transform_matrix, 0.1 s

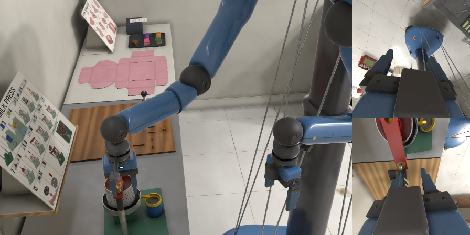R 619 -1 246, 0 0 -100, -97 23 0, 50. L 219 216 245, 0 0 -100, 0 -100 0, 94. Base. Camera 790 905 1115, -30 -77 -57, -92 39 -5
right matrix: -0.231 -0.973 -0.004 0.619 -0.973 0.231 -0.004 -0.001 0.004 0.003 -1.000 0.246; gripper: 0.050
left matrix: 1.000 0.000 0.000 0.219 0.000 -1.000 -0.001 0.216 0.000 0.001 -1.000 0.245; gripper: 0.094
base: 0.000 0.000 0.000

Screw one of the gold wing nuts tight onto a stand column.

right matrix: -0.228 -0.974 0.000 0.635 -0.974 0.228 -0.002 -0.028 0.002 0.000 -1.000 0.246
left matrix: 1.000 0.000 0.000 0.220 0.000 -1.000 0.000 0.215 0.000 0.000 -1.000 0.245
